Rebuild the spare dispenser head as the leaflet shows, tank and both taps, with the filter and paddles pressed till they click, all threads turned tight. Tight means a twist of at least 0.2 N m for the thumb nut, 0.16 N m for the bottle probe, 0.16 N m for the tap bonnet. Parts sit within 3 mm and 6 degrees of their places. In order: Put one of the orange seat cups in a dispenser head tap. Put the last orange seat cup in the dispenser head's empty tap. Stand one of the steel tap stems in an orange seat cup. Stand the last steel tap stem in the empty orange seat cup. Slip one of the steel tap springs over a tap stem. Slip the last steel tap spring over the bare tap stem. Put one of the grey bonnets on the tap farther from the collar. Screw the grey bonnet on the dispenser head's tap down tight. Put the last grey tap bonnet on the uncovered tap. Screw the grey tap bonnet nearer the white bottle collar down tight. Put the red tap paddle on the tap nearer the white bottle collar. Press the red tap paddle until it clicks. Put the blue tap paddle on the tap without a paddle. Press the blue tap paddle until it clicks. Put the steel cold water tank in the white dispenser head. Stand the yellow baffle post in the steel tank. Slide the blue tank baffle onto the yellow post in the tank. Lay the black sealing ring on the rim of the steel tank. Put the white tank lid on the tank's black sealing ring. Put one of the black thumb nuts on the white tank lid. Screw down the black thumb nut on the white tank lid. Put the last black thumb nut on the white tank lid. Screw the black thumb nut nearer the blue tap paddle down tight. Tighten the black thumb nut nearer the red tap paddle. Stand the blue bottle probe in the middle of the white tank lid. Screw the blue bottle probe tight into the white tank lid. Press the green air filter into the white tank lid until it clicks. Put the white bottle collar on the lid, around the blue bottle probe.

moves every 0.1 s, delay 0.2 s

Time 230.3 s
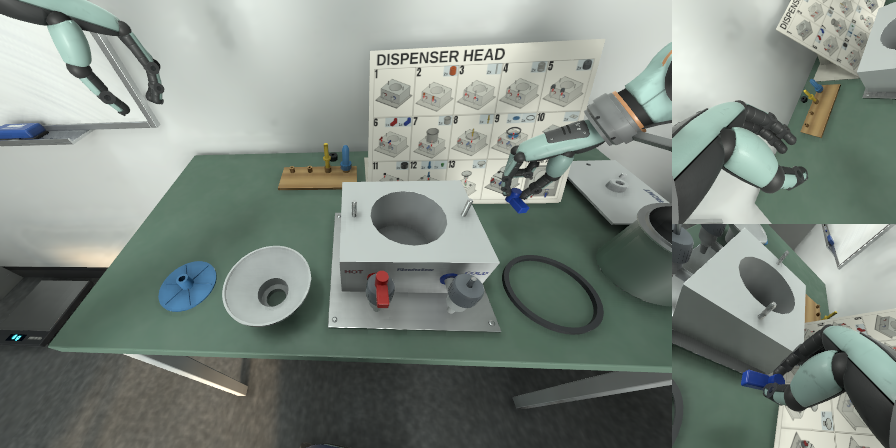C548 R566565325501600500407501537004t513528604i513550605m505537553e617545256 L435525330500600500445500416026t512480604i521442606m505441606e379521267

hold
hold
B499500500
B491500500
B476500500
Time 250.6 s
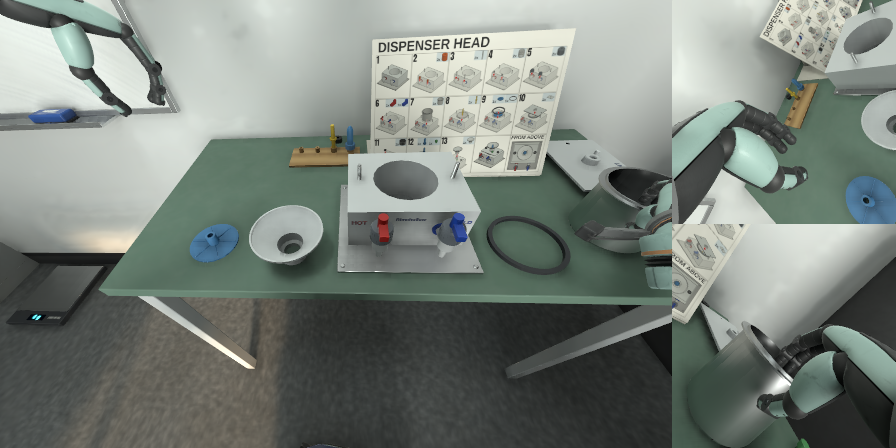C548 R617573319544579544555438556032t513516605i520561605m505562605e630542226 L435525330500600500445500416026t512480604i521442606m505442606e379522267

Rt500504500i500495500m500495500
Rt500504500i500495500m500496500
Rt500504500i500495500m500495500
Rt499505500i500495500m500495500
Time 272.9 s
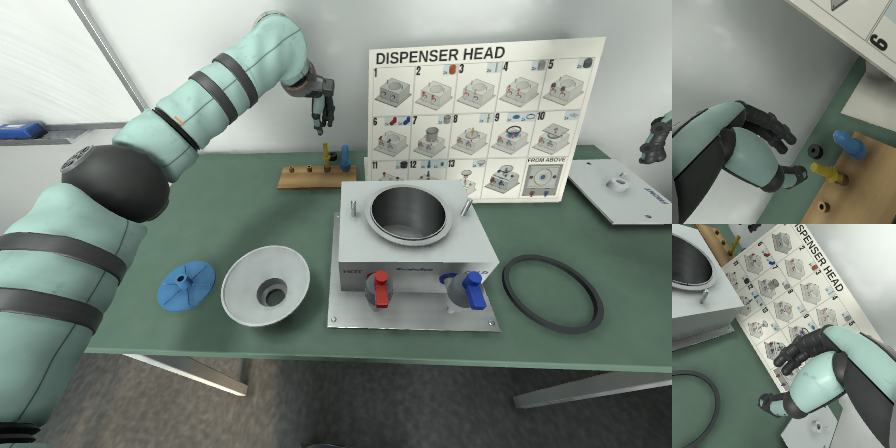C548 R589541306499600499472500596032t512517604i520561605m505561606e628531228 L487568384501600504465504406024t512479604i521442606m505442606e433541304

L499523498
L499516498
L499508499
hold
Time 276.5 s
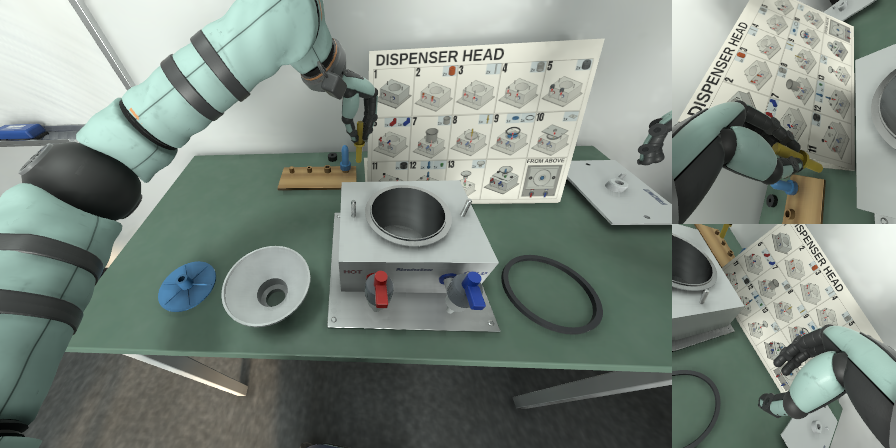C548 R589541307499600499472500596032t512517604i520561605m505561606e628531228 L508551347503600504420504440003t513470604i520453605m506455605e427536303

L523495455499518500500
L522498458499518500500
L519501465499518500500
L514506472500518500500
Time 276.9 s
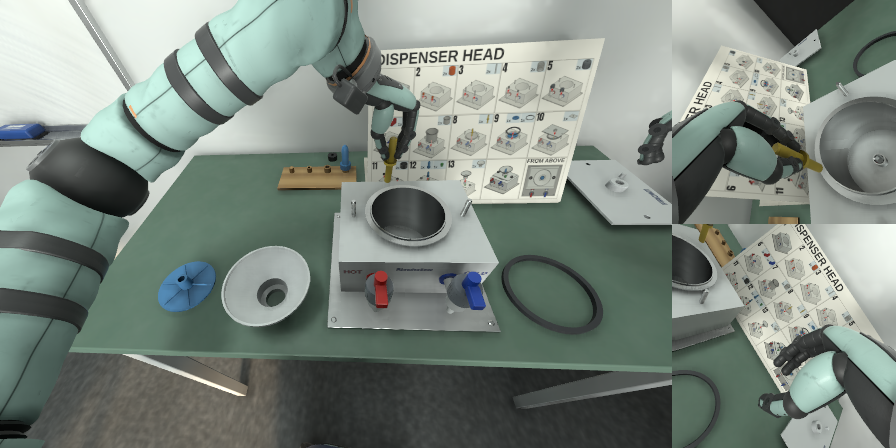C548 R589541307499600499472500596032t512517604i520561605m505561606e628531228 L519549328504600503407504463003t513470604i520453605m506455605e430536304

L508519482500514500500
L504532491499509499500
L501539496
L499540498
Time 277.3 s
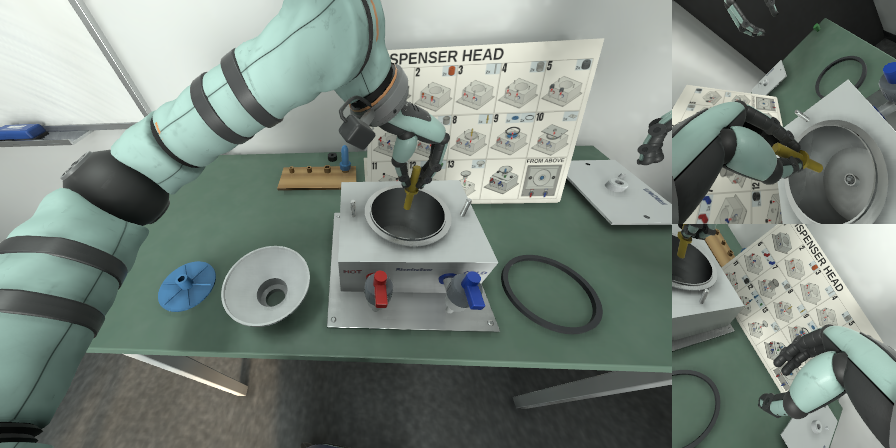C548 R589541307499600499472500596032t512517604i520561605m505561606e627531228 L524558320504600502402504483003t513470604i520453605m506455605e433544304

L499533498
L499523498
L499511499
hold
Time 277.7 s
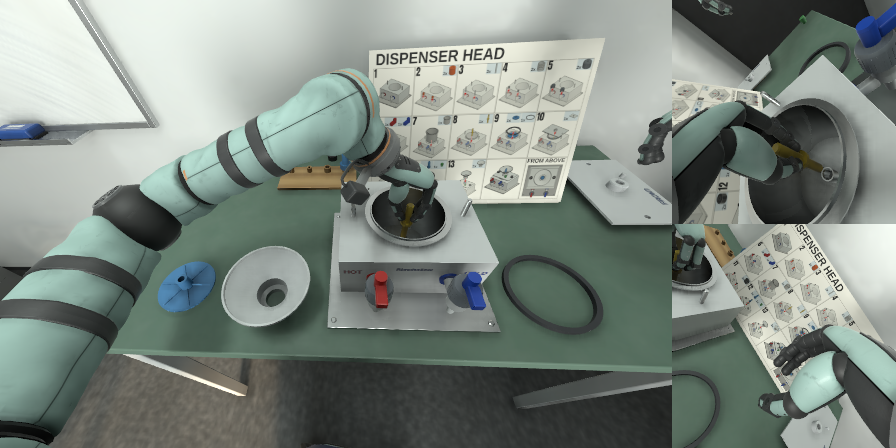C548 R589541307499600499472500596032t512517604i520561605m505561606e628531228 L524573319505600501401505484003t513470604i520453605m506455605e431554303

hold
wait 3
L498498500
hold
hold
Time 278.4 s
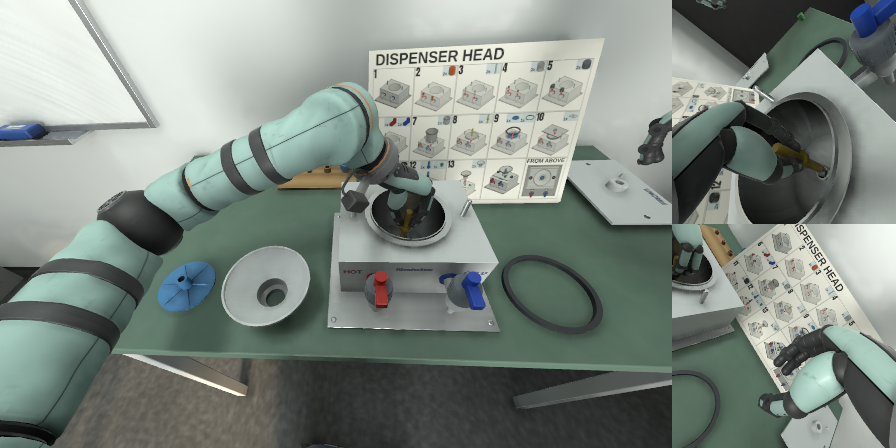C548 R589541307499600499472500596032t512517604i520561605m505561606e628531228 L524573320505600501401505484003t513470604i520453605m506455605e431554303

hold
L499499500498500501500
L498500501496500502500t502491497m500503499
L498501501497500501500
L499501500
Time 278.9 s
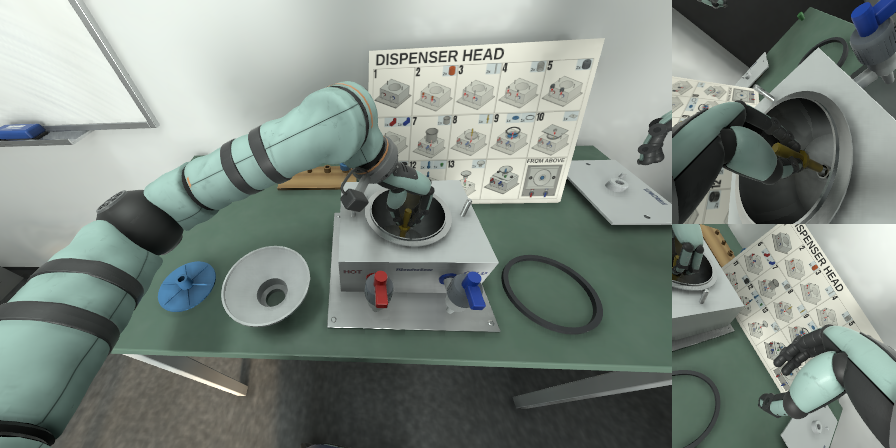C548 R589541307500600499472500596032t512517604i520561605m505561606e628531228 L523574320503600499401503484003t513470604i520453605m506455605e431554304

L499502499
L499503499
L499504499
L499506499
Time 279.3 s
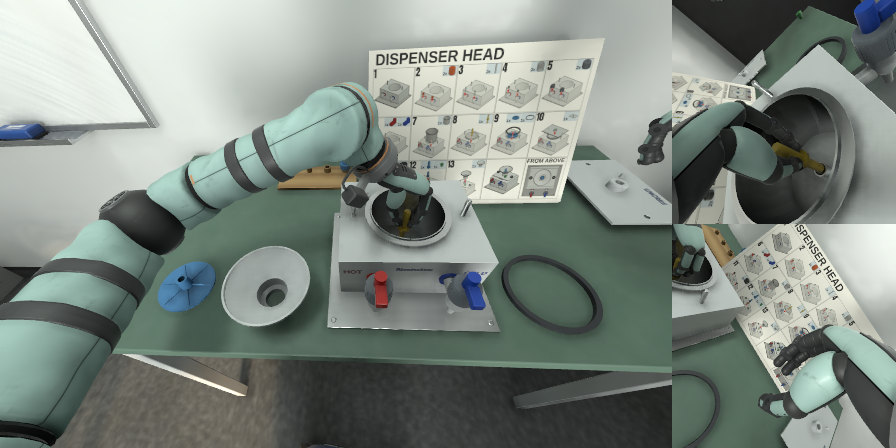C548 R589541307499600499472500596032t512517604i520561605m505561606e628531228 L523575320503600497401502484003t513469604i521453605m506455605e431555303

L499507499
L499506499
L498503499
hold
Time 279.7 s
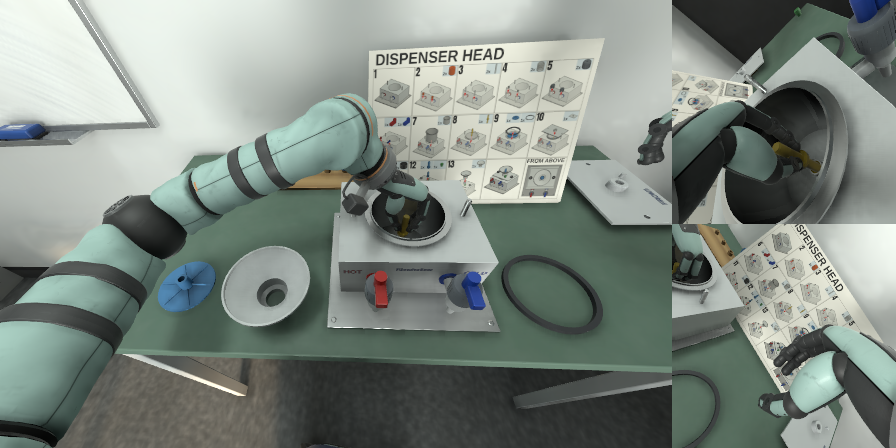C548 R589541307499600499472500596032t512517604i520561605m505561606e628531228 L523579320503600497401502484003t513469604i521453605m506455605e431557303

L499498499
hold
Lt501494498i499504499m499502499
Lt500498500i500501500m500501500
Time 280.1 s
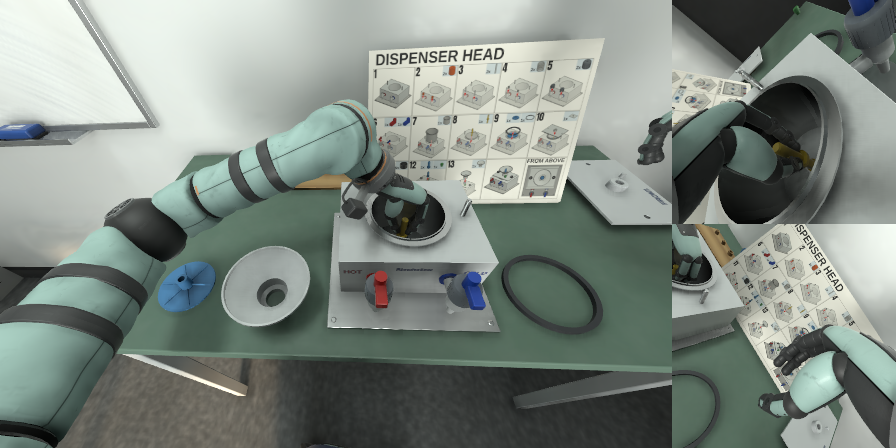C548 R589541307499600499472500596032t512517604i520561605m505561606e628531228 L523579320503600497401502484003t513469604i521453605m506455605e431557303

Lt500501500i500499500m500499500
Lt500501500
Lt500502500i500498500m500498500
Lt500502500i500497500m500497500
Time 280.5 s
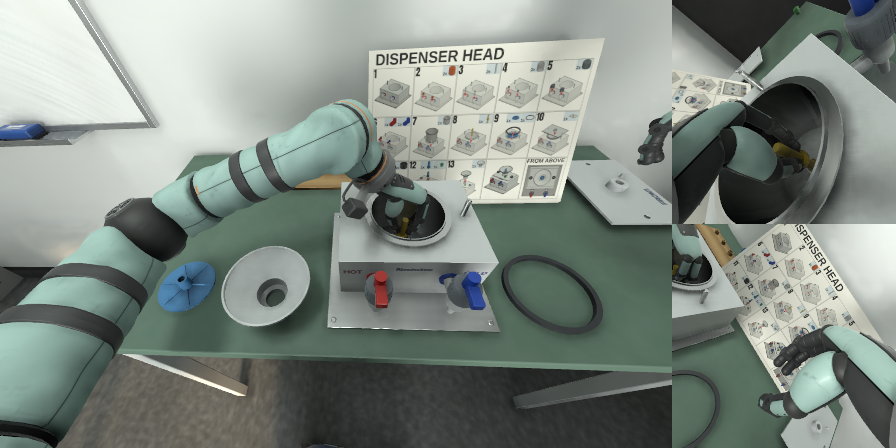C548 R589541307500600499472500596032t512517604i520561605m505561606e628531228 L523579320503600497401502484005t513471604i521452605m506454605e431557303

Lt500506500i500494500m500492500
Li500494500m500491500
Lt500504500i499495500
Lm500497500
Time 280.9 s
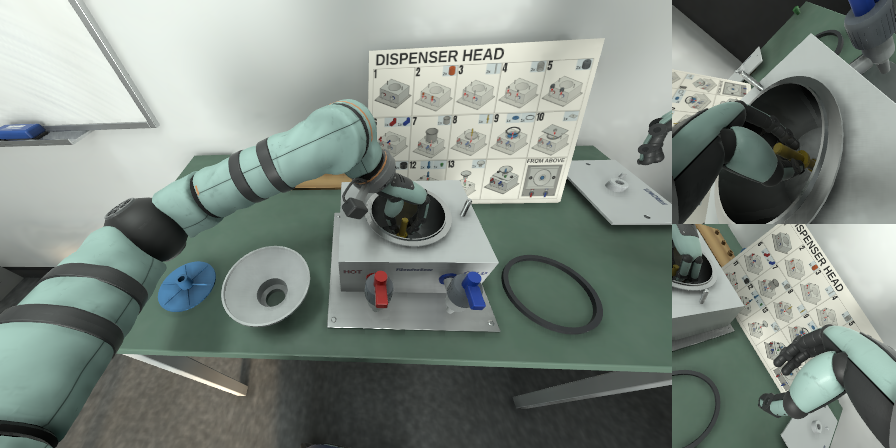C548 R589541307499600499472500596032t512517604i520561605m505561606e628531228 L523579320503600497401502484013t513474604i521448605m506449605e431557303

L499497499
L499488499
L499477499
L499465499
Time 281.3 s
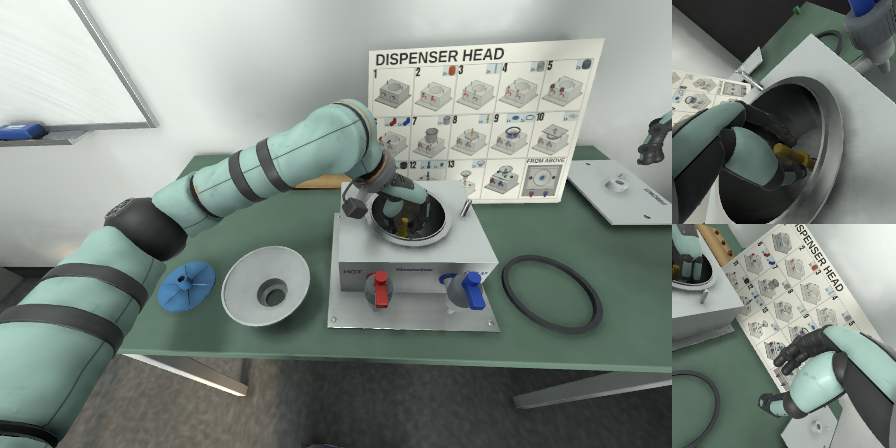C548 R589541307499600499472500596032t512517604i520561605m505561606e628531228 L523578320503600497401502484020t513477604i520444605m506444605e431556303

L496457499t500503500i500498500m500497500
L482460500t500506500i500494500m500494500
L466467502t500506500e478487498
L455478503
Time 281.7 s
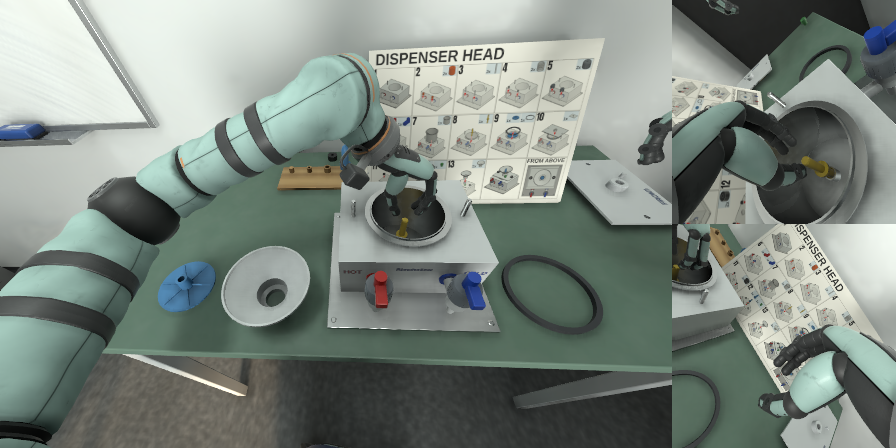C548 R589541307499600499472500596032t512517604i520561605m505561606e627531228 L522563320503600498401502484022t513478604i520443605m506443605e429545304

L449489504501500500500
L447495503
L446499503500501500500
L446503504
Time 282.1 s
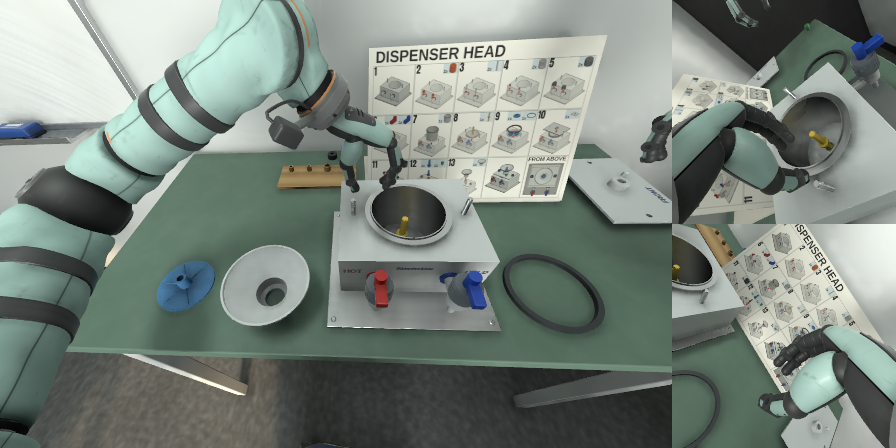C548 R588540306499600499472500596032t512517604i520561605m505561606e628531228 L499555322504600499401503483032t513483604i520438605m506438605e412543299

L447506504
L447509504500500501500
L448511504
L449514503
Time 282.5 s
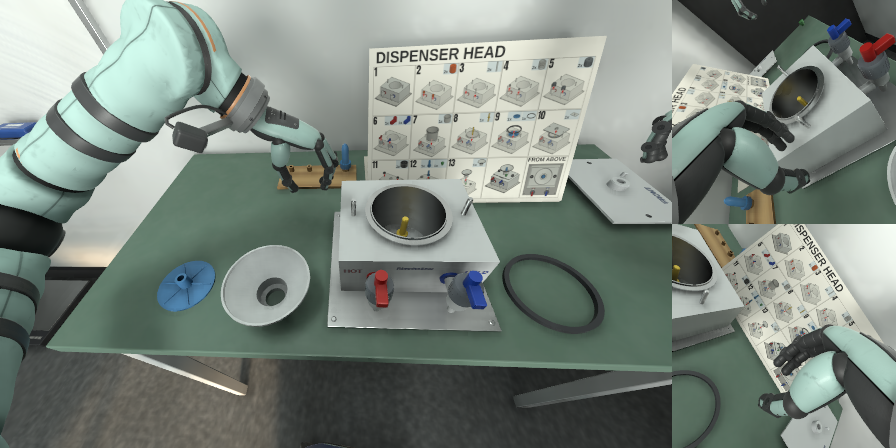C548 R589540306499600499472500596032t512517604i520561605m505561606e628531228 L479557324504600499401504484032t513483604i520438605m506438605e394546289

L449517503500500500500
L451521503501500500500e475510473
L454525503
L461529502
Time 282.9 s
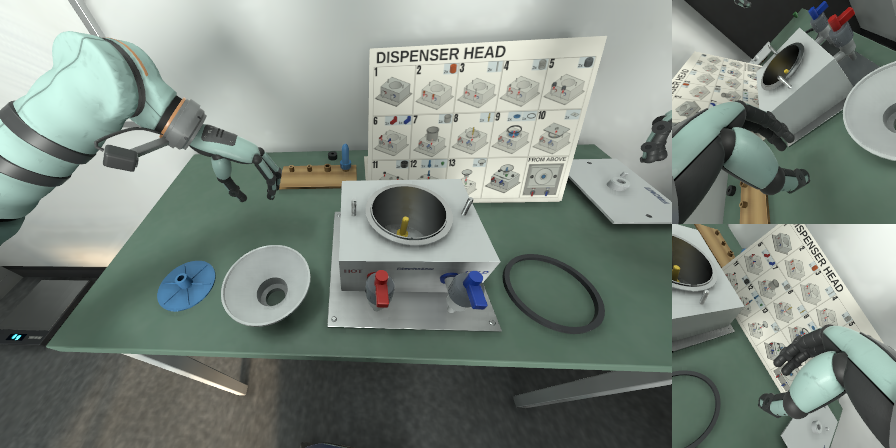C548 R589540306499600500472500596032t512517604i520561605m505561606e628531228 L457563326505600500401505484032t513483604i520438605m506438605e381548277

L470531502500500501500
L482528500
L491521499
L497511499
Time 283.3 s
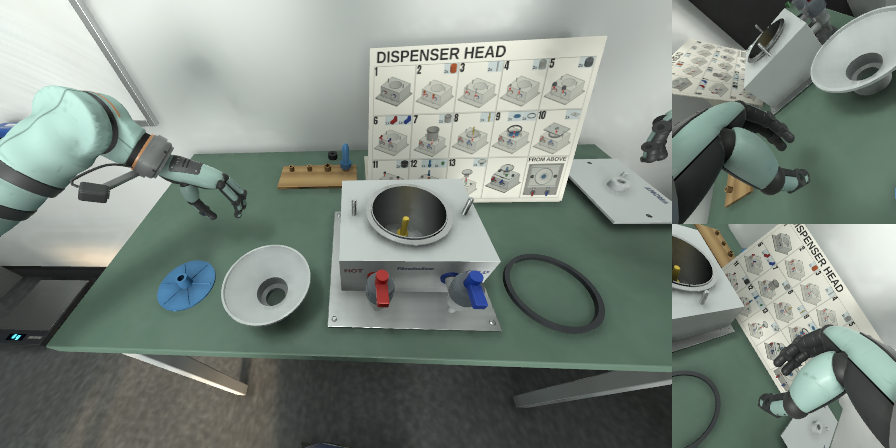C548 R589540306500600499472500596032t512517604i520561605m505561606e628531228 L442576327505600501401505484032t513483604i520438605m506438605e375552268

hold
hold
hold
hold
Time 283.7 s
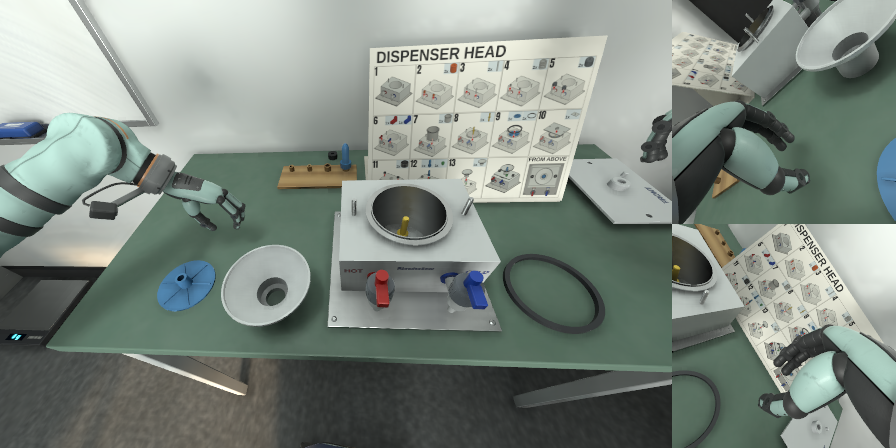C548 R589540306500600499472500596032t512517604i520561605m505561606e628531228 L441581327504600501401504484032t513483604i520438605m506438605e375554267

hold
L501499499
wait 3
B496502500
B485507500
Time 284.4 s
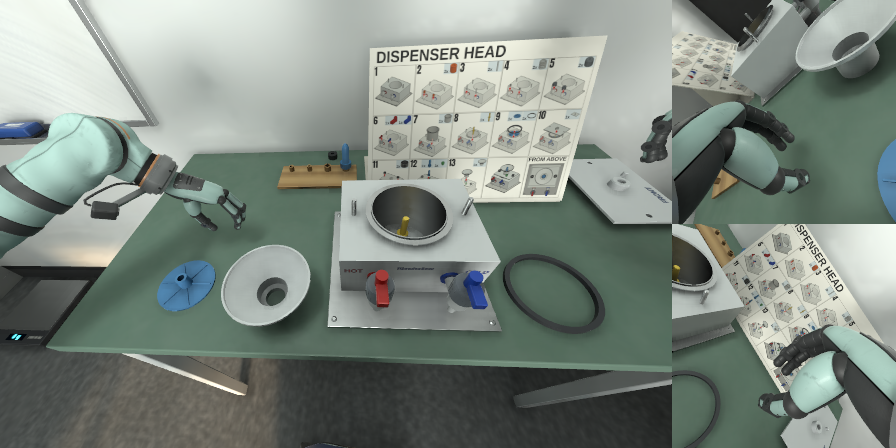C548 R589540306500600499472500596032t512517604i520561605m505561606e628531228 L441581327504600501401504484032t513483604i520438605m506438605e375554267

B472514500
B461520500
B456522500
B459520500
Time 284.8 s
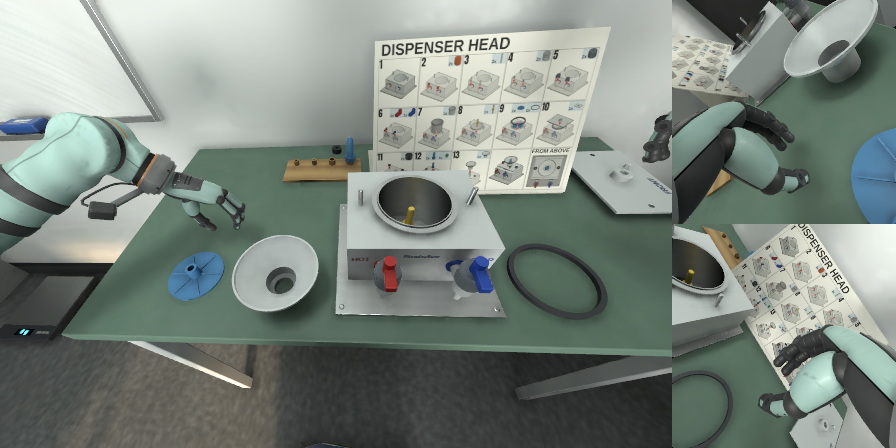C549 R588540305499600499472500596032t512517604i520561605m505561606e627530226 L441580326504600501401504484032t513483604i520438605m506438605e373553266

B468516501
B482509501
hold
hold
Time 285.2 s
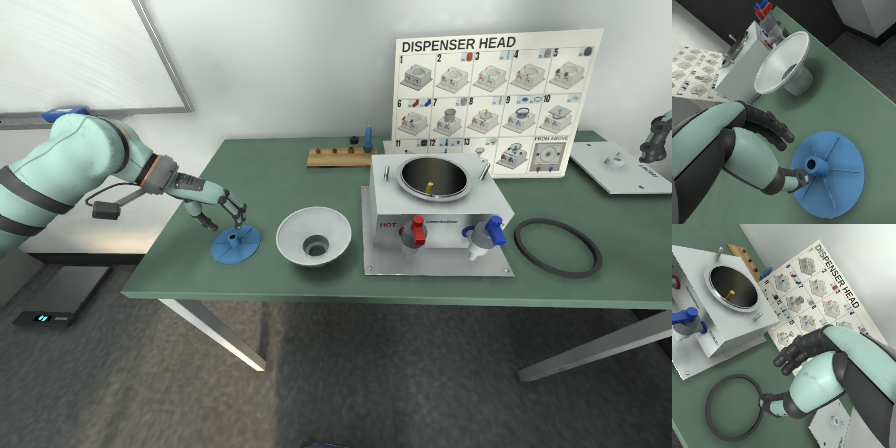C548 R589540307500600500472500596032t512517604i520561605m505561606e629532230 L442581328505600501401505484032t513483604i520438605m506438605e376555270

hold
hold
hold
hold
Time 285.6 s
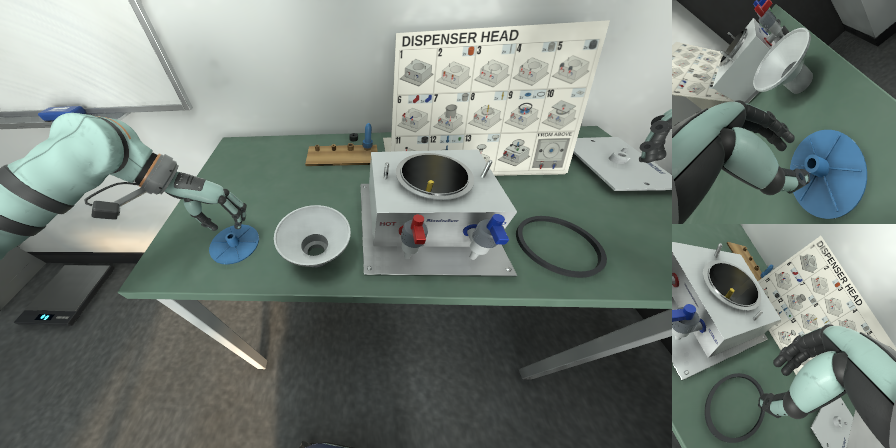C548 R589540306499600499472501596032t512517604i520561605m505561606e628531227 L441581327504600500401504484032t513483604i520438605m506438605e374554267

hold
hold
hold
hold
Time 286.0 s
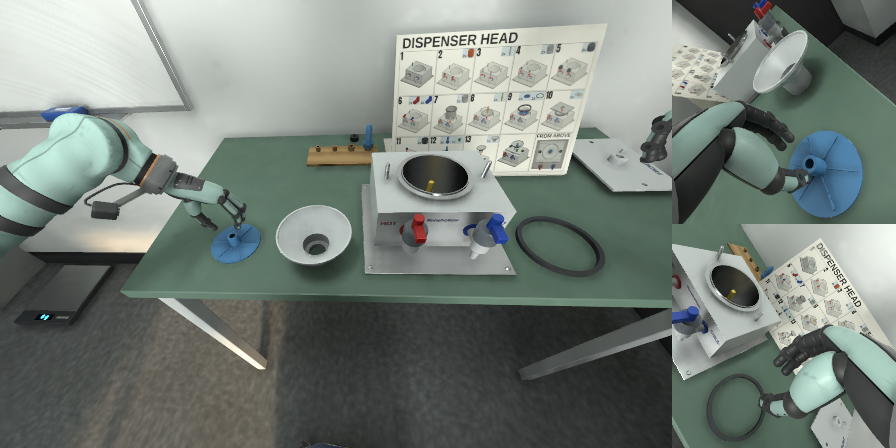C548 R589540306500600499472501596032t512517604i520561605m505561606e628531228 L441581327504600500401504484032t513483604i520438605m506438605e375554267

L500509498
L500520498
L500521498
L500516498
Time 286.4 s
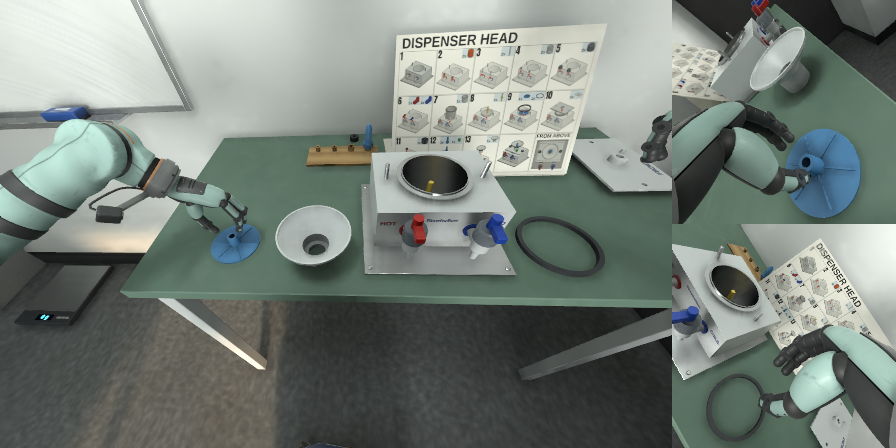C548 R589540306500600499472500596032t512517604i520561605m505561606e628531228 L441586327504600501401504484032t513483604i520438605m506438605e375556267

L500508498
hold
hold
Lt500497500i500503500m500503500
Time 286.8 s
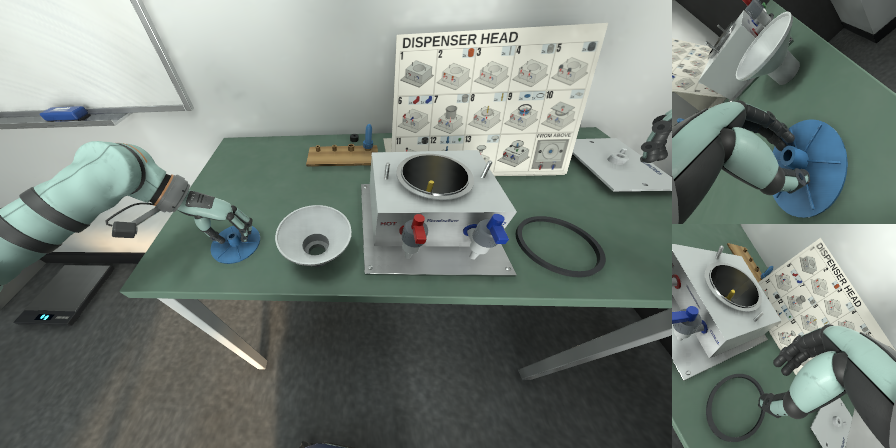C548 R589540306500600499472500596032t512517604i520561605m505561606e628531228 L441590326504600501401504484032t513483604i520438605m506438605e375559266

Lt500495500i500505500m500505500
R500499499 Lt500495500i500505500m500505500
Lt500495500i500505500m500505500
Lt500496500i500505500m500505500
Lt500496500i500505500m500505500
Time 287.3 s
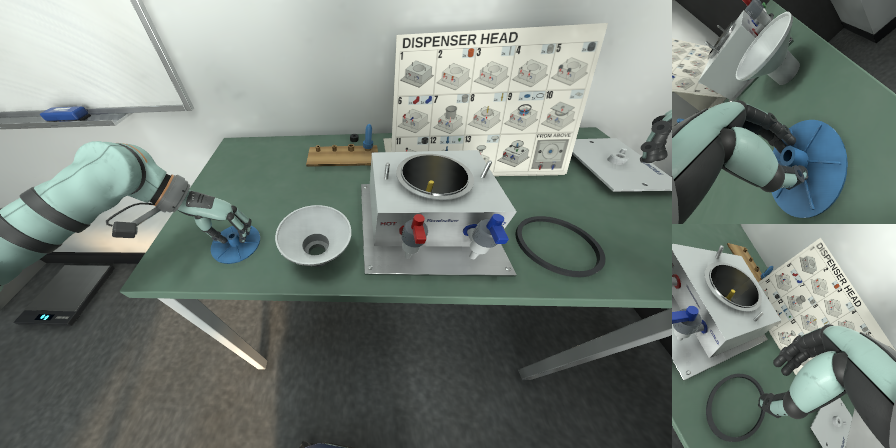C548 R589540306500600499472500596032t512517604i520561605m505561606e628531228 L441590326504600501401504484022t513478604i520443605m506444605e375559266

Lt500496500i500505500m500505500
Lt500501500i500506500m500501500
Lt500498499i500501499m500502499
Lt501492498i499502499m499503498
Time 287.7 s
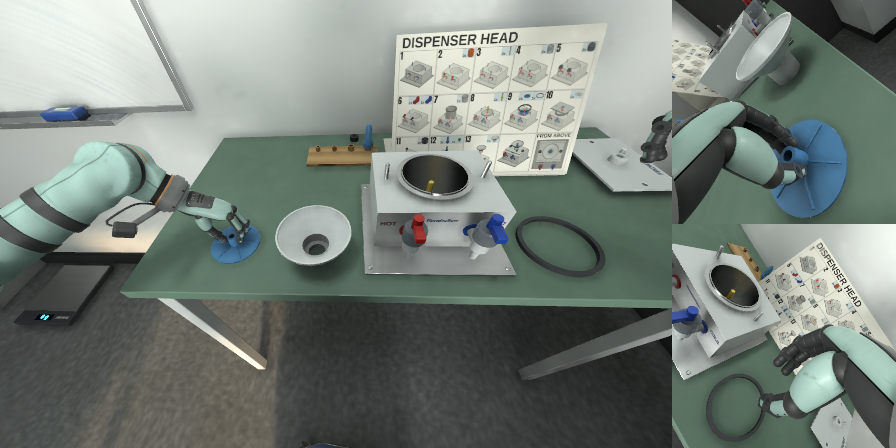C548 R589540306500600499472500596032t512517604i520561605m505561606e628531228 L441590326504600501401504484016t513477605i520448606m506447606e375559266

Lt501487497i499503499m499505498
Lt501490498i499503499m500504499
Li500505499
Lt500492498m500505498
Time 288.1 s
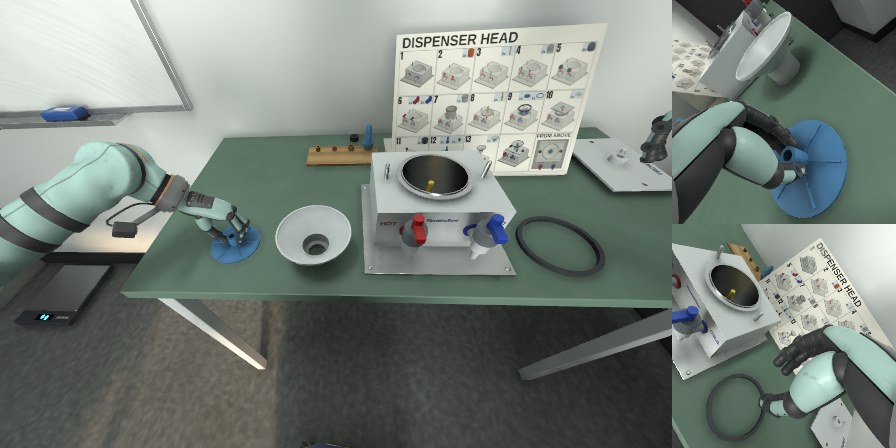C548 R589540306500600499472500596032t512517604i520561605m505561606e628531228 L441590326504600501401504484014t513475604i520448606m505448605e375559266

hold
hold
L501487499
L503475500
L510466501
